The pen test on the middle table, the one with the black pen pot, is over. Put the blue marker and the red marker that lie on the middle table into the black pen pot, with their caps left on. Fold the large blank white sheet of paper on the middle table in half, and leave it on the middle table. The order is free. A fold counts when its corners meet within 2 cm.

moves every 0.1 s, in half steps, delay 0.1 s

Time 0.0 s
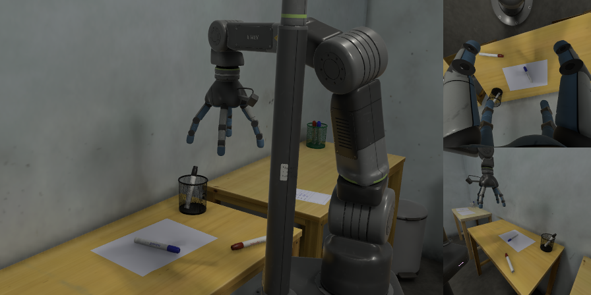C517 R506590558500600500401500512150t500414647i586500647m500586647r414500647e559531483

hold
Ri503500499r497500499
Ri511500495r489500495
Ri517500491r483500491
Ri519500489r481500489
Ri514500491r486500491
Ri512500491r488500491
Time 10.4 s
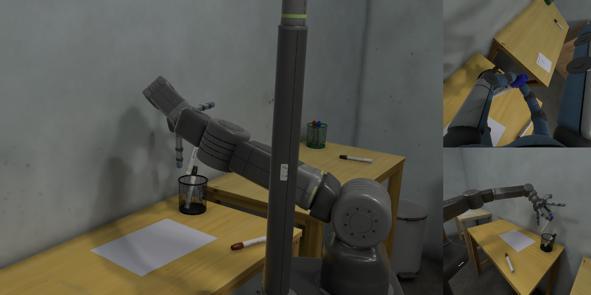C517 R486612650542561567583505444014t500486647i612500632m500516647r388500632e503586528

R495506507514490480500
R495504507511494488500
R498504506
hold
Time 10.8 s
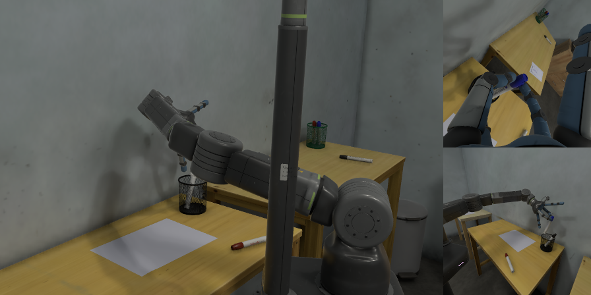C517 R486612651544552574586500449014t500486647i612500632m500516647r388500632e501591524

hold
hold
R500516500
R500534500
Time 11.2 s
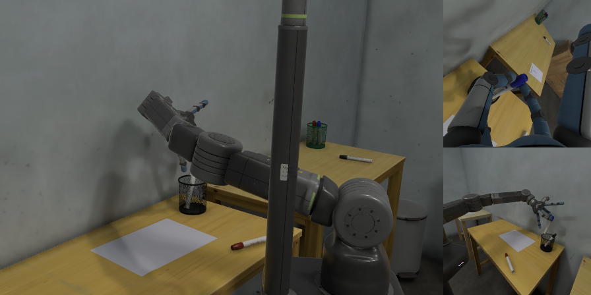C517 R486613651544552574586501449014t500486647i612500632m500516647r388500632e501591524

R500558500
R500572500
R502584501e492534494
R502586501e493534495
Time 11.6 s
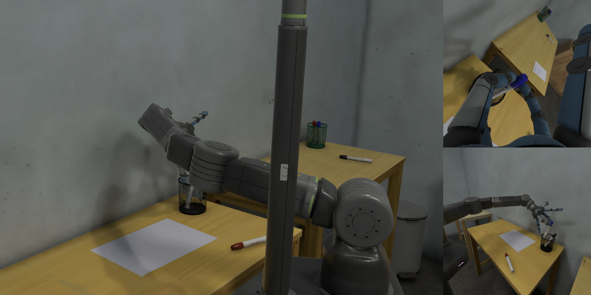C517 R486625651544552574586501449014t500486647i612500632m500516647r388500632e499597523

R502584501e494534498
R500580500e496530499
R500564500e499518502
R500546500e500508503
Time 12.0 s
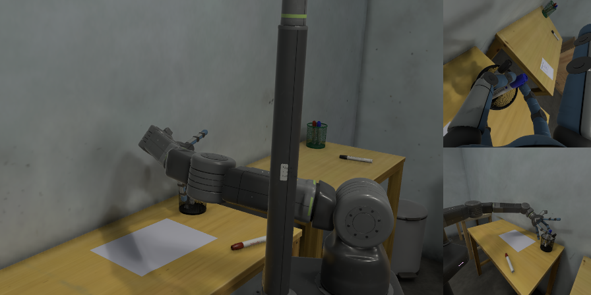C517 R486640651544552574586500449014t500486647i612500632m500516647r388500632e498602523

R502524501e500502503
hold
hold
hold
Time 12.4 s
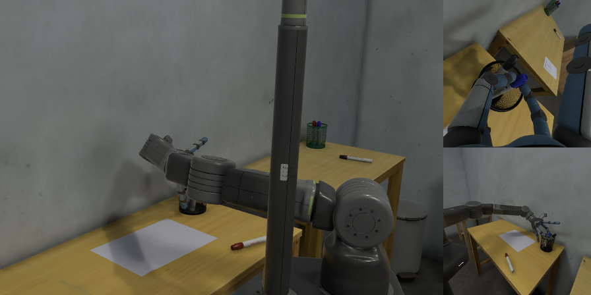C517 R486643651544551574586501449014t500486647i612500632m500516647r388500632e498602523

hold
Rt500502499m500496499
Rt500501500m500498500
Rt500499500m500501500
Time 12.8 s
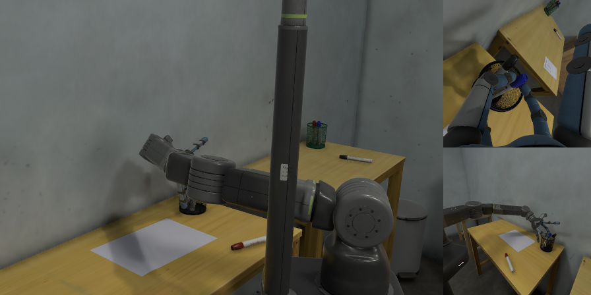C517 R486643651544552574586501449014t500486647i612500632m500517648r388500632e498602523

Rt500499500
Rt500498499m500502499
Rt500497500m500503500
Rt500494500m500505500
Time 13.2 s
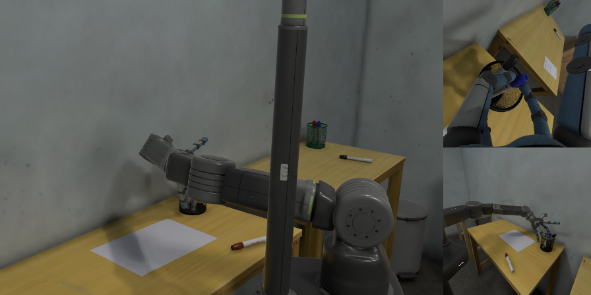C517 R486643651544552574586501449018t500484647i612500632m500518647r388500632e498602523

Rt500491500i501500499m500508500r499500499
Ri502500498m500506499r498500498
hold
Ri503500497m500501500r497500497
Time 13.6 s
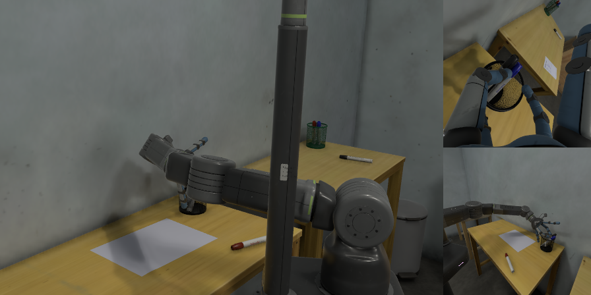C517 R486643651544552574586501449033t500475647i612500632m500525647r388500632e498602523

hold
Ri504500496r496500496
hold
Re502484504
hold
R499492494
R502478484
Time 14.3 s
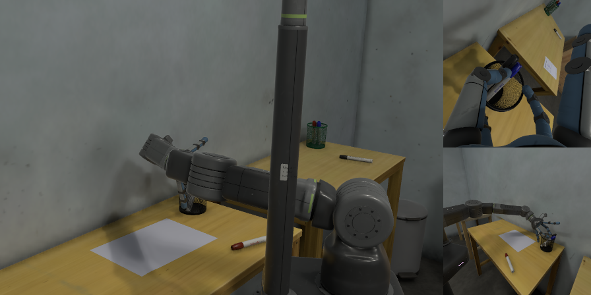C517 R486643651544552574586501449034t500475647i612500632m500525647r388500632e499600523

R513462468495502504500e493470461
R536456449488504514500e496444443
R555464436481508523500e504416439
R567478430478512528500e518394447
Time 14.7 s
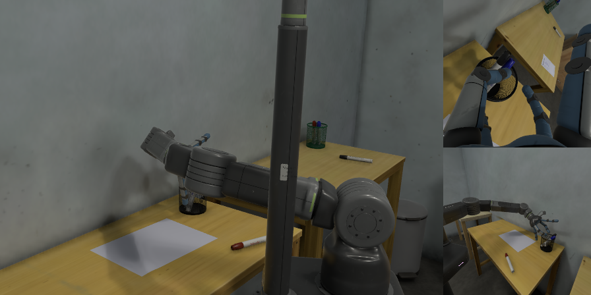C517 R490637645542557571585503447034t500475647i612500632m500525647r388500632e498591514

R569494426472514529500e530386460
R571506423471514531500e548378473
R570514415471516531500e563372481
R566520410469518530500e574378486
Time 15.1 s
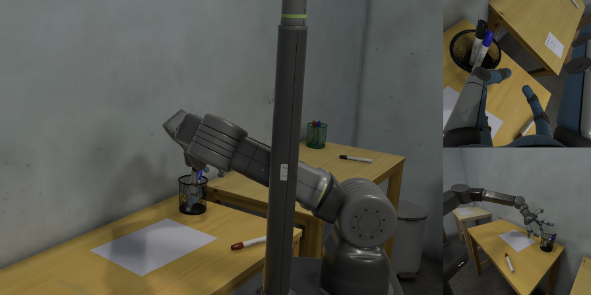C517 R503636630534575556579509439034t500475647i612500632m500525647r388500632e506568508

R560526405469518527500e577392491
R555532402469518527500e575412491
R544538399469518527500e567428491
R536542400467520526500e551450490
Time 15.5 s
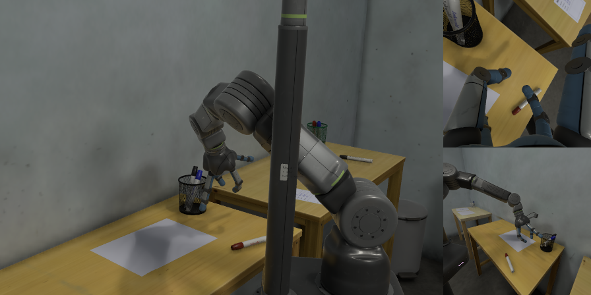C517 R513642612524590537570510429034t500475647i612500632m500525647r388500632e520551505

R528548405467520526500e538466495
R520554409467520523500e520484497
R513562416468518521500e503498502
R504570425473516518500e488512504
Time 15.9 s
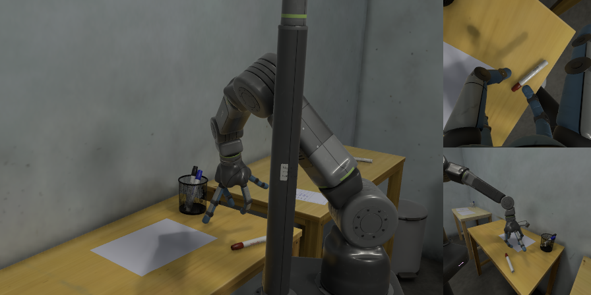C517 R518651593512598516559505419034t500475647i612500632m500525647r388500632e524546505

R501568442481512513500e483516507
R501560464e483516510
R502540484496502502500e488512511
Re493506507
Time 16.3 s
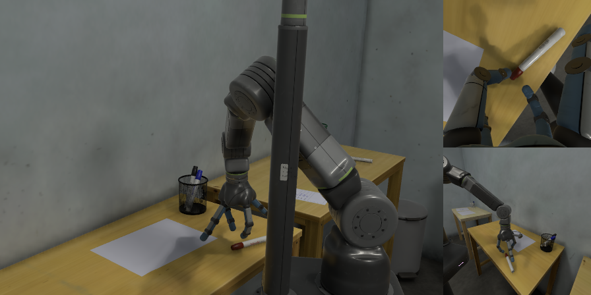C517 R518663583506600504553500415034t500475647i612500632m500525647r388500632e521549506

R500506500
hold
hold
hold
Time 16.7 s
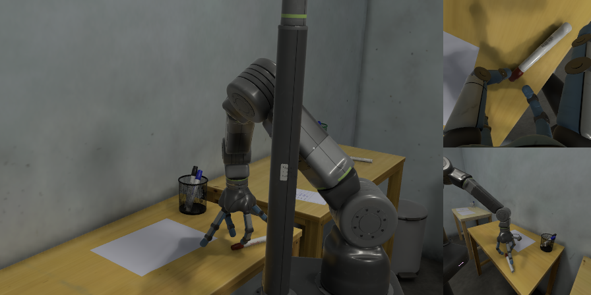C517 R518665583506600504553500415034t500475647i612500632m500525647r388500632e521549506

R500514500
R500526500
R500536500
R502532501
R502522501
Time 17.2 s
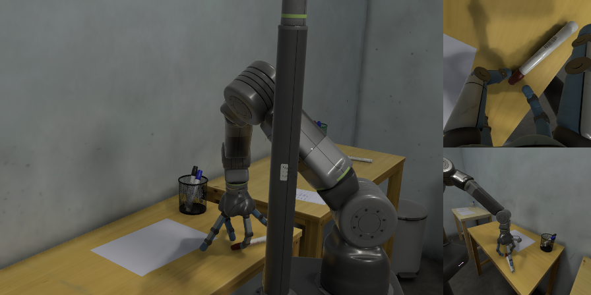C517 R518670583506600504553500415034t500475647i612500632m500525647r388500632e519552508

hold
hold
hold
Rt500506500i503500497m500494500r497500497
hold
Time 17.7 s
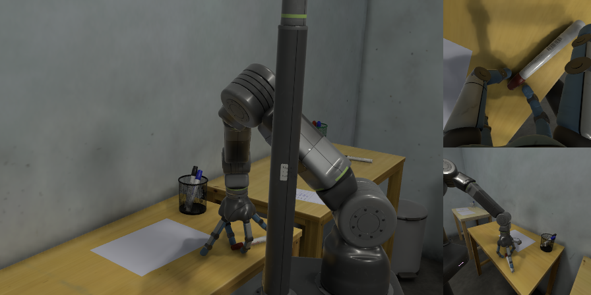C517 R518671583506600504553500415034t500475647i612500632m500525647r388500632e518552509

Rt500506500m500494500
Rt500506500i503500497m500494500r497500497
Rt500506500m500494500
Rt500506500m500494500
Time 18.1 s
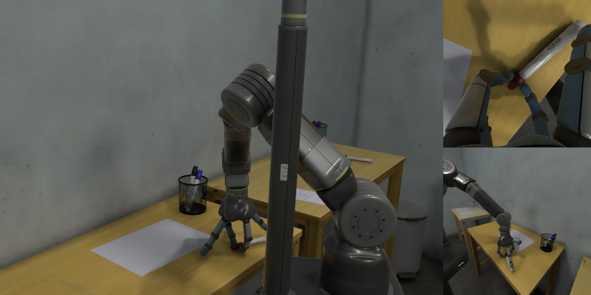C517 R518671583506600504553500415019t500483647i611500632m500518647r389500632e518552509

Rt500502499m500497499
R500502500i503500498m500497498r497500498
R502494501i502500498r498500498
R503480502
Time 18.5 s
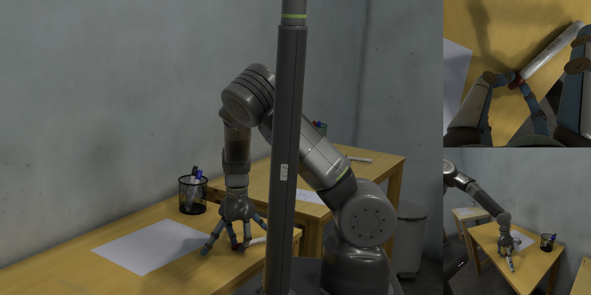C517 R518671583506600504553500415017t500484647i612500632m500517647r388500632e518552509

R506458509e519480494
R507440515i498500501r502500501e526474491
R504420525498504503500e531472495
R499406533495508507500e532474500
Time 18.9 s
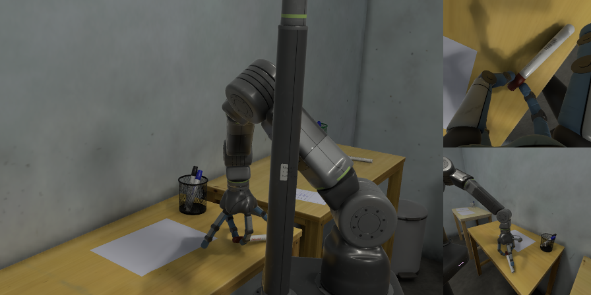C517 R519663585505600504553500415017t500484647i611500632m500517647r389500632e522548507

R493398544492514514500e533474516
R486398551491518520500e534480531
R480404559489522526500e531486544
R471412562489524529500e524494549
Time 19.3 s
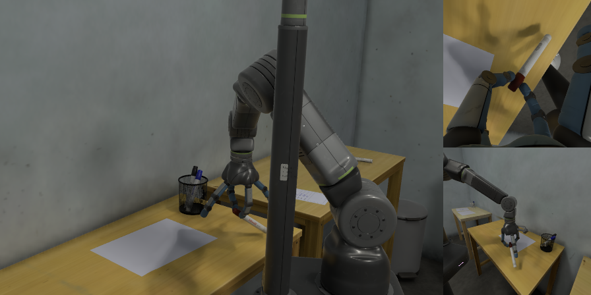C517 R517645593496600499545501411017t500484647i610500632m500517647r390500632e529544512

R466422566490526532500e518500554
R460426570491526533500
R458432573493526534500
R453438574493526534500
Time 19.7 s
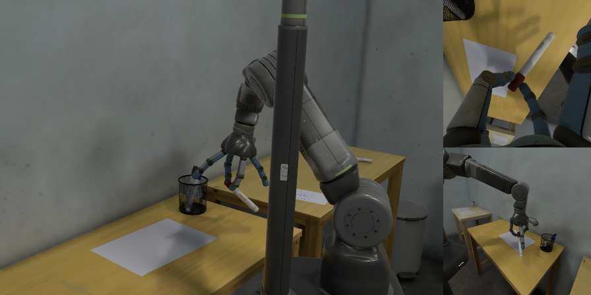C517 R510630605475597495530503405017t500484647i610500632m500517647r390500632e531545522

R451444576496526534500
R447450578496526534500
R447456578499526533500e510518551
R446462580500526534500
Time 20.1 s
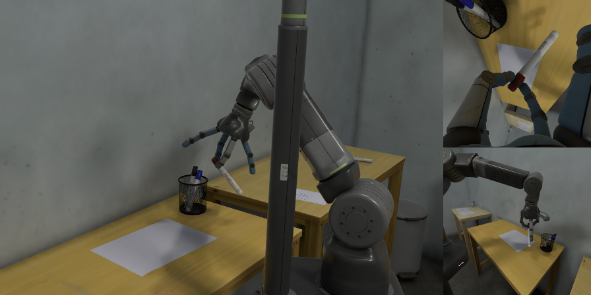C517 R500619620455589498513504401017t500484647i610500632m500517647r390500632e532549532

R447468578503526534500
R447476578503524534500
R451484576504522530500e490536539
R457490572504518522500e487542540
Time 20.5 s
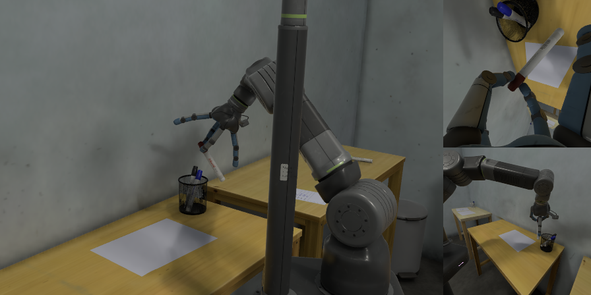C517 R490613635438578507496506400017t500484647i610500632m500517647r390500632e533554540

R461496558504512515500
R473498545
R483502527
R492500514
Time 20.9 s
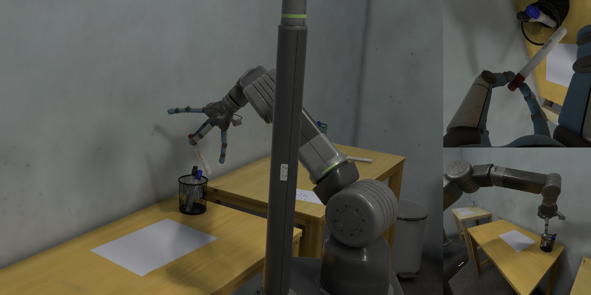C517 R484612645432572513488507401017t500484647i610500632m500517647r390500632e531561546

hold
hold
hold
hold
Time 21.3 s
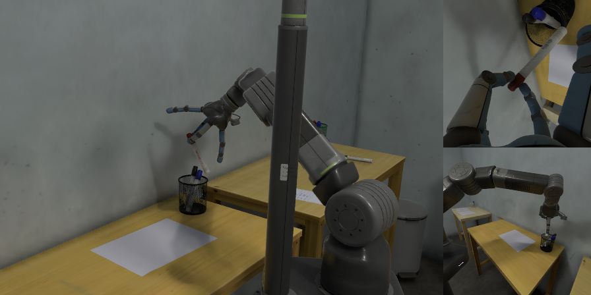C517 R483612646432572513488507401017t500484647i610500632m500517647r390500632e531561547

hold
hold
hold
hold
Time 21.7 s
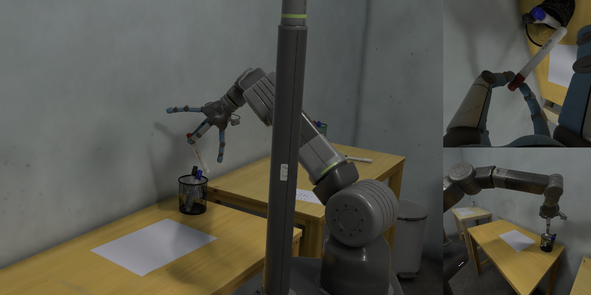C517 R483612646432572513488507401017t500484647i610500632m500517647r390500632e531561547

R500500500500500503500
R504500501501502506500
R509500501502504511500e499496494
R513500502503504520500e497496493
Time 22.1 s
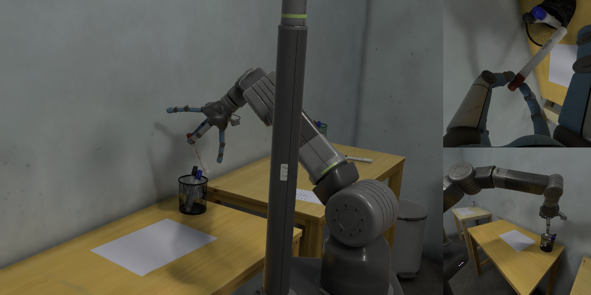C517 R483612646430570514487507401017t500484647i610500632m500517647r390500632e531560546

R513504502504506525500
R514506500505506531500
R512510501505508531500e502494497
R513520502505508531500e494506501
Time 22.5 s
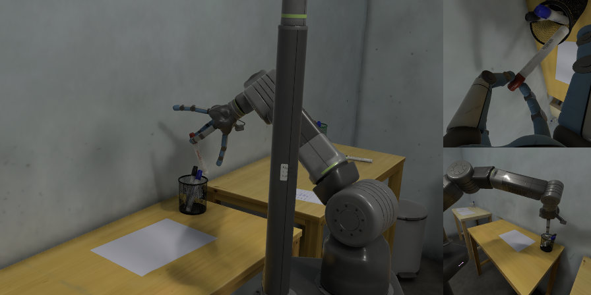C517 R485612647420558518483507402017t500484647i610500632m500517647r390500632e532559545

R512530501505506528500
R510552500503504520500
R506572499e477540515
R503582500e470548518
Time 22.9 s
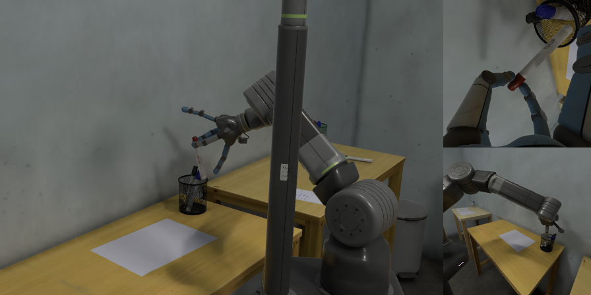C517 R487619647413544523478507403017t500484647i610500632m499517647r390500632e530562547

R503586500e476548520
R502580501e488540521
R502580501
R502566501e485540514
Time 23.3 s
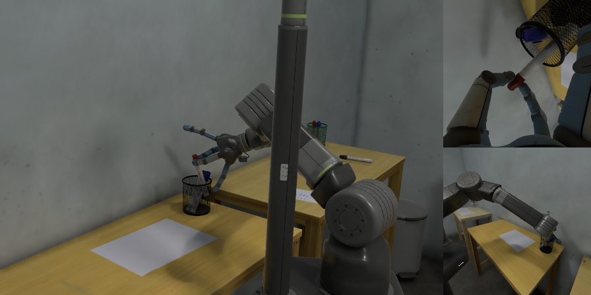C517 R488634647413544523478507403017t500484647i610500632m499517647r390500632e526571551

R501548498e480538508
R501526498e484528501
R500510500
hold
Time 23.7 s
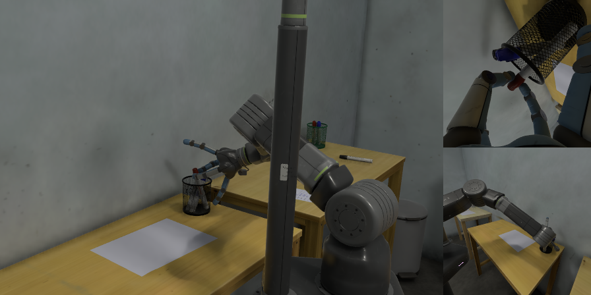C517 R488642647413544523478507403017t500484647i610500632m499517647r390500632e524576552

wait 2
Rm501498499
Rt500501500m500499500
Rt500499500m500501500
Rt500498500
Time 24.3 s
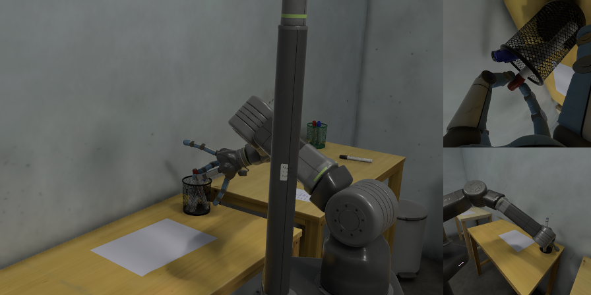C517 R488642647413544523478507403018t500483647i610500632m500517647r390500632e524576552

Rt500498500m500502500
Rt500497500m500503500
Rt500494500i501500499m500506500r499500499
Rt500495499i503500498r497500498
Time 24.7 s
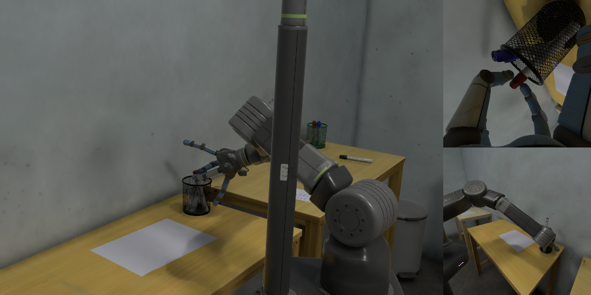C517 R488642647413544523478507403025t500480647i610500632m500520647r390500632e524576552

Rt500497499m500503499
Ri503500498r497500498
hold
Ri501500499r499500499e514486505
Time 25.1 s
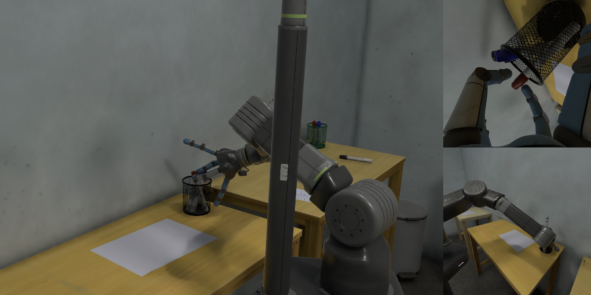C517 R488642647413544523478507403030t500477646i614500630m500523646r386500630e524576552

Re529472508
Re540464513
Re542466513
Re542468513
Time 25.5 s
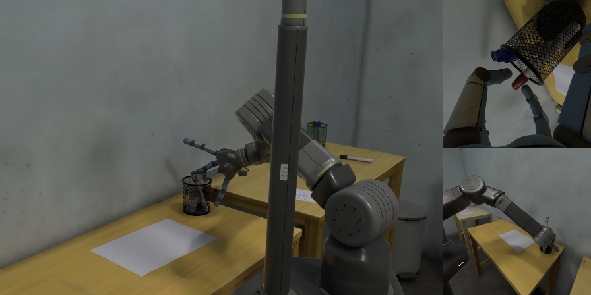C517 R488642647413544523478507403030t500477646i614500629m500523646r386500629e530571553

Re542470513
R503496500e537474509
R509482494e520478497
R515466486501498498500e495478479
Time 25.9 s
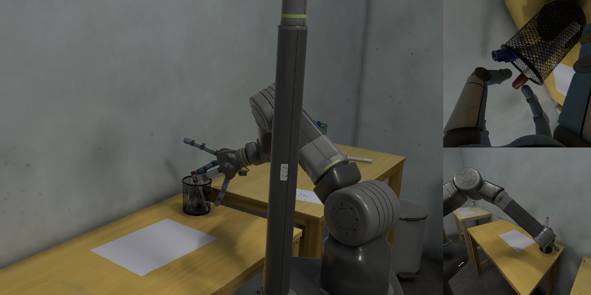C517 R488641647413544523478507403030t500477646i614500629m500523646r386500629e536566555

R515448464505494486500e468470448
R512438445511490474500e450462421
R496446426518482457500e447456402
R483464417524474446500e455456397
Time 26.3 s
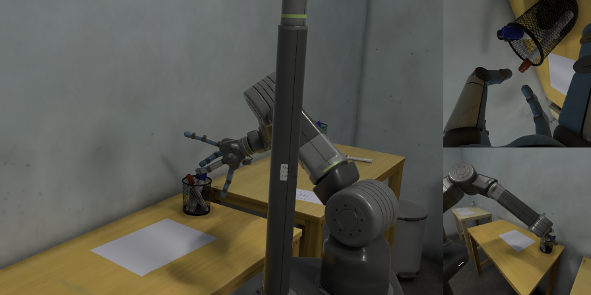C517 R491632638419554521485516402030t500477646i614500629m500523646r386500629e529559542

R466484410524466438500e461464396
R455496404522464437500
R444508399519460438500
R436514396515458440500
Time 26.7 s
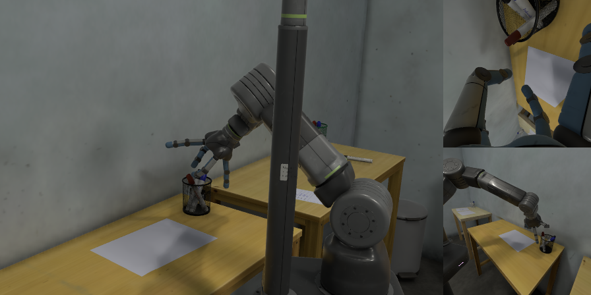C517 R484631620441580515516530406030t500477646i614500629m500523646r386500629e521554523

R433522397510458444500
R428528398506458446500
R427534399502456448500e459536444
R424538403501456450500e471528465
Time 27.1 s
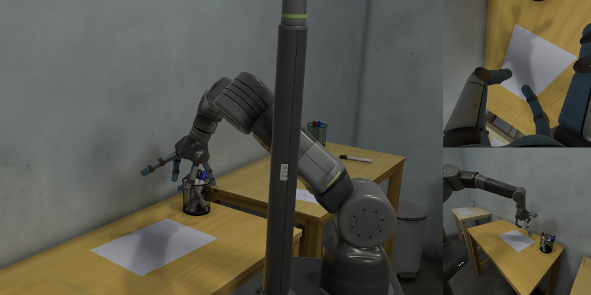C517 R471636601470595508550523417030t500477646i614500629m500523646r386500629e513559509

R423540404497456452500e480524486
R421542408496460458500e481526499
R421548410496470468500e485522504
R423552414495482479500e486520502
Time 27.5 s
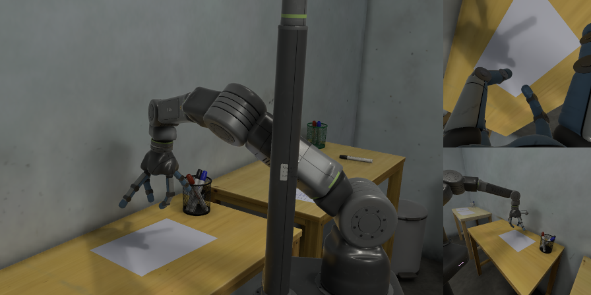C517 R458644583496600501574504432030t500477646i614500629m500523646r386500629e509563507

R426558418497490490500e490516500
R428562422e490516500
R436568431e489518502
R448568446e486526500
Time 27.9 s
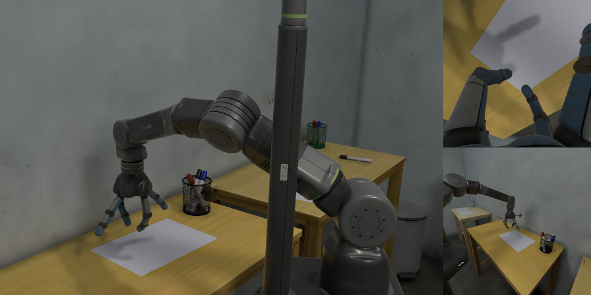C517 R444655569500600500577500436030t500477646i614500629m500523646r386500629e507567507

R469562468e484528498
R483548483e487522498
R493526495
R498510499
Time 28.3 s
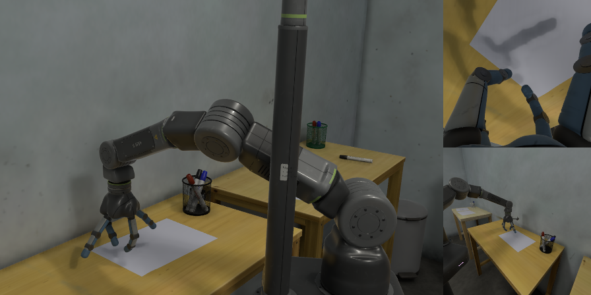C517 R440665564500600500577500436030t500477646i614500629m500523646r386500629e504571507

hold
hold
R498502499
R493506493t500504500m500496500
R489514488e499504502
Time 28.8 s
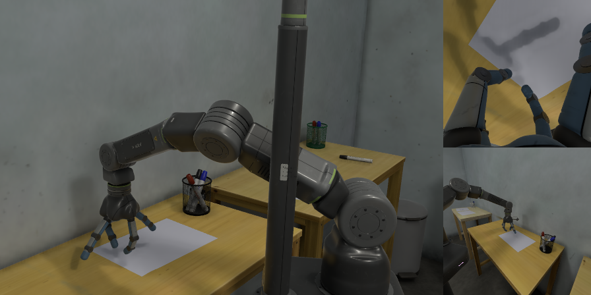C517 R440665564500600500577500436030t500477646i614500629m500523646r386500629e504571507

R489522485t500504500
R491528489t500501500
R493530493t500504498i498500502m500494497r502500502
R496528495t500501500i501500500m501500500r499500500
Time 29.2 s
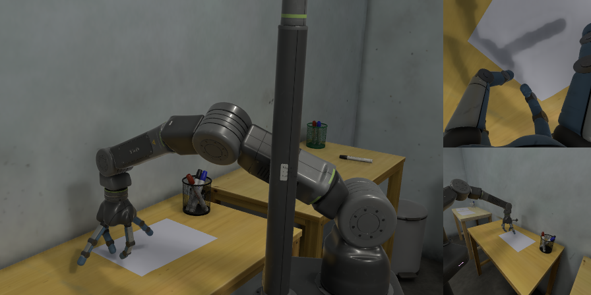C517 R438669562500600500577500436022t500481646i614500629m500519646r386500629e503574507

Rt500503499i499500501m500496499r501500501
R498508499t500505498i494500505m500493497r506500505
Ri492500507m500491496r508500507
Rt500505498i493500506r507500506
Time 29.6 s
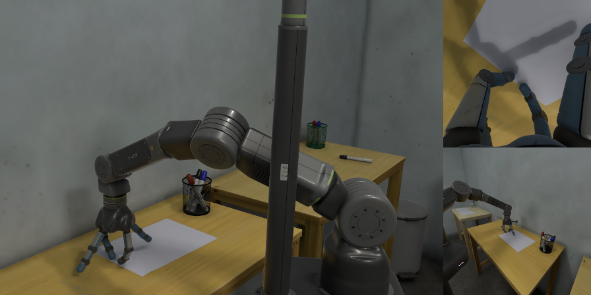C517 R437672562500600500577500436012t500486644i609500634m500514644r391500634e502575507

Ri495500503r505500503
Rt500495503i508500493m500506504r492500493
Rm500508505
R500504500i510500492r490500492
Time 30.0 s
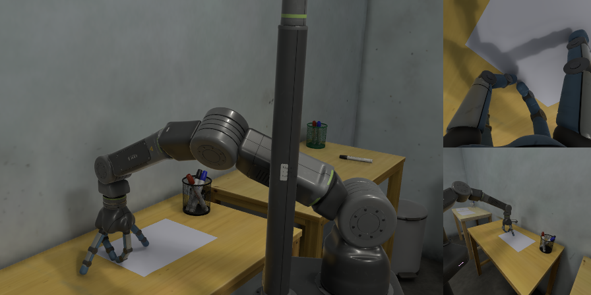C517 R437672562500600500577500436008t500488644i607500635m500512644r393500635e502575507

Rt500494503m500505502
Rt500494503m500505502
Rt500493504m500506503
Rt500492504m500507503
Rt500491504m500508504
hold
Rt500502501i502500498m500498500r498500498
Rt500504500
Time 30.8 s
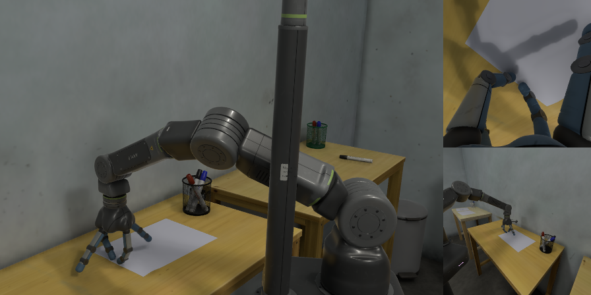C517 R437672562500600500577500436012t500486645i615500629m500514645r385500629e502575507

hold
Ri502500498m500498500r498500498
Rm500498500
Rt500501500m500498500
Rt500502500i502500498m500497500r498500498
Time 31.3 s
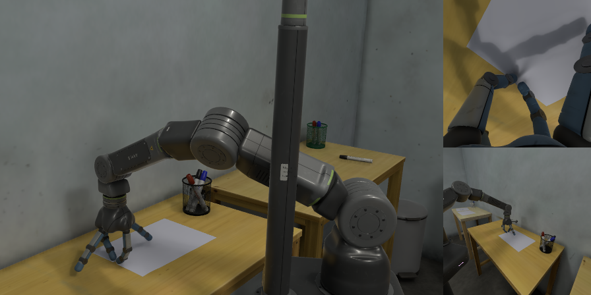C517 R437672562500600500577500436005t500490645i618500626m500511645r382500626e502575507

Rm500497499
Rt500502500m500497499
Rt500502500m500496499
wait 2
Rm500496498
Rm500495498
R503500500497502500500
R504482501493502503500
R507454505487502508500m500496498e514474505
